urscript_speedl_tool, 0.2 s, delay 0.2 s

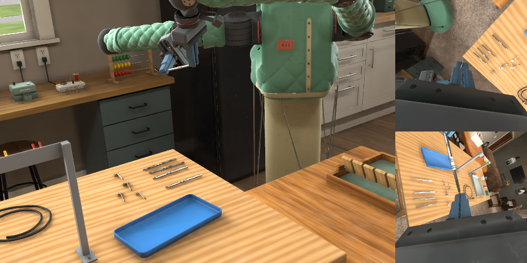R -122 306 1350, -30 42 -86, -48 -84 -25, 2. L -29 267 1267, 5 94 35, -52 32 -79, 5. Camera 1402, -2 36 93, 100 6 0

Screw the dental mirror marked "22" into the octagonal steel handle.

speedl(in_tool([0.001, 0.004, 0.000, 0.82, 0.00, 0.16]), a=5) # right
rq_move(255) # right
speedl(in_tool([-0.001, -0.008, 0.004, -0.53, -0.01, 0.25]), a=5) # left
rq_move(255) # left
